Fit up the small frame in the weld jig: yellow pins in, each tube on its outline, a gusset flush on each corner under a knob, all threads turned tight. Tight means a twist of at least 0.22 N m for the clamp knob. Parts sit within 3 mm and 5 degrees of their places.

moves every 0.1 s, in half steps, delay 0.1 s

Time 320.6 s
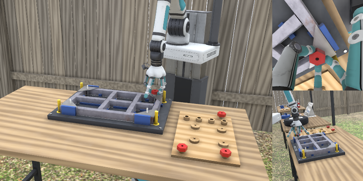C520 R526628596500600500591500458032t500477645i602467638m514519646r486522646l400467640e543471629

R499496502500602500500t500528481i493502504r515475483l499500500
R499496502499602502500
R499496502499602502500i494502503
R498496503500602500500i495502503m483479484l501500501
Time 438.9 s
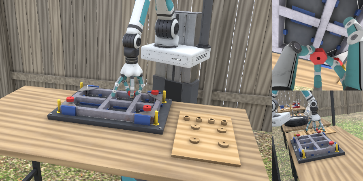C520 R486615566501600499574499433032t500477645i589471645m515521646r486520645l411471645e521469613

R406498588502452501500
R407500589500452503500
R406500588500452503500
R406500588502452501500
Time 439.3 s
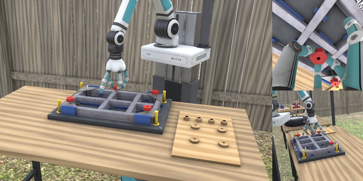C520 R469615583501600499591499459032t500477645i589471645m515521646r486520645l411471645e513469621

R406500588502454501500m485475483
R406502588500456503500
R406502588502460501500
R407504586502466501500
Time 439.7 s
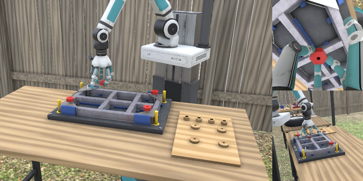C520 R448616602501600500600499492032t500477645i589471645m515520646r486519645l411471645e503472628

R409506583500476503500
R417508579502486501500
R438512559502492501500
R461516534
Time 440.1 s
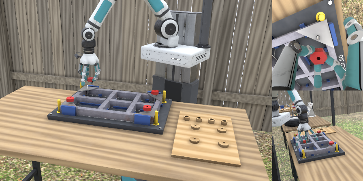C520 R431618618501600500600499505032t500477645i589471645m515520646r486519645l411470645e493476634

R482512514r515480486l501501500
Rt500522487i499500501m488479487r512484490l502501501
R502498501t500519490m490481489r511486492
hold
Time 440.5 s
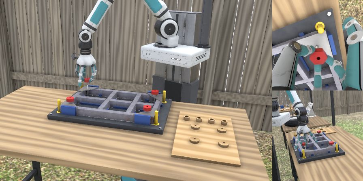C520 R429620620500600500600500505033t500476645i589471645m515520646r486520645l412471646e491478635

Rt500520489l499500500
hold
hold
R503500500
R504500498
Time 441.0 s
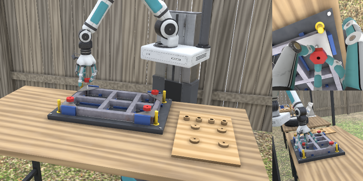C520 R429620620500600500600500505033t500476646i588471646m516520646r487520646l411471646e491478634

hold
Ri501500499r509486491l499500499
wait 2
R500500500
R498504499
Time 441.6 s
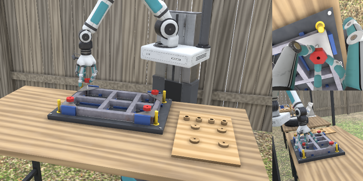C520 R429620620500600500600500505033t500476646i589471645m516520646r487519645l410471645e491478634

R500508500
R502510501
R502510501
R502508501
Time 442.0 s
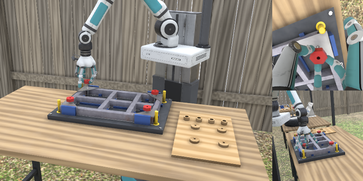C520 R429623619500600500600500505033t500476646i589471645m516520646r487519645l410471645e489479634

R502508501
R503510502
R503510502
R502508501
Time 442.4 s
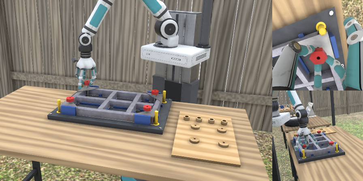C520 R429625619500600500600500505033t500476646i589471645m516520646r487519645l410471645e487481633

R502508501t501521488m488482489l501500500
R502508501
hold
R502498501t501524485m486479486r511483489
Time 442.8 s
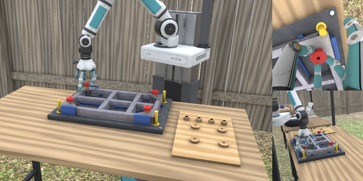C520 R429627619500600500600500505033t500476645i589471645m515520646r487519645l411471645e487481633

Rt501525485r512483489
Rt501525485
Rt501525485
Rt501525485
hold
R503498502500508500500t501521488i499500501m488481488r509485491l501500501
R502498504500528500500t501520489m488482489r509486492
R502498504500554500500t501520489
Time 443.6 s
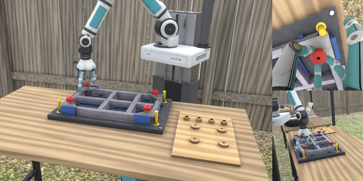C520 R429627619500600500600500500033t500476645i589471645m515520646r486519645l411471645e487481633

R500498503500580500500t501521489i500500499l499500500
R500498503500598500500t501524486i501500499m487479486r511484489l499500500
R502498504500604500500t501526483m486477484r513481487
R502498504500604500500t501529481i501500500m484475482r514479485
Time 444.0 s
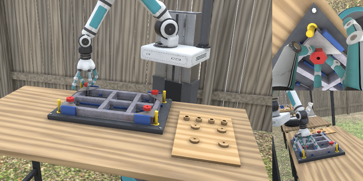C520 R428627620500600500574500433033t500476645i589471645m515520646r486519645l411471645e487481633

R502498504500604500500t501529481
R502498504500606500500t501529481
R502498504500606500500t501528481l500500499
R502498504500606500500
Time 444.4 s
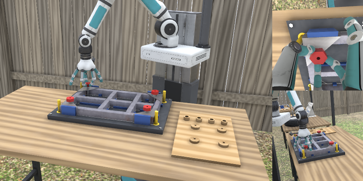C520 R429627620500600500504500400032t500477645i589471645m515520646r486519645l411471645e487481634

R504498505500606500500
R504498505500604500500
R505498503500604500500
R505498503500604500500t501528482r514479486
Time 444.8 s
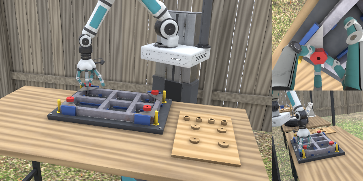C520 R429627620500600500438500421032t500477645i589471645m515521646r487520645l411471645e487481634

R505498503500602500500
R503498502500600500500
R503498502500600500500
R503498502500600500500
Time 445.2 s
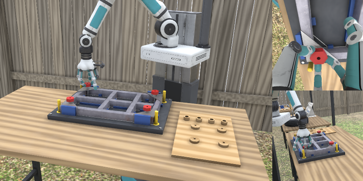C520 R429627620500600500401500487032t500477645i589471645m516520646r487520645l411471645e487481634

R504498501500600500500
R504498501500600500500
R504498501500600500500t501528482m483475481r513479486l500500501
R502498501500600500500t501528482r512479486
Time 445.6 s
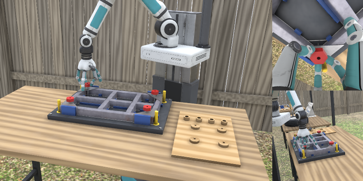C520 R430627620500600500419500559032t500477645i589471645m516520646r487520645l411471645e487481634

R502498501500602500500t501528482
R502498501500602500500t501528481l501500500
R502498501500600500500t501528481
R502498501500600500500t501529482m482476482
